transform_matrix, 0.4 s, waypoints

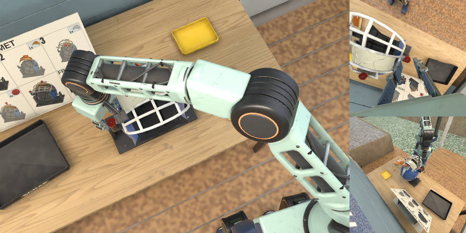R 457 449 1043, 0 0 -100, -73 69 0, 38. Base. Camera 115 367 1976, 30 -9 -95, -29 -96 0
matrix: -0.685 -0.728 0.002 0.457 -0.728 0.685 0.002 0.449 -0.003 0.000 -1.000 1.043; gripper: 0.038
base: 0.000 0.000 0.000

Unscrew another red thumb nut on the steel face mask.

matrix: -0.683 -0.730 0.002 0.458 -0.730 0.683 0.005 0.449 -0.005 0.002 -1.000 1.024; gripper: 0.035
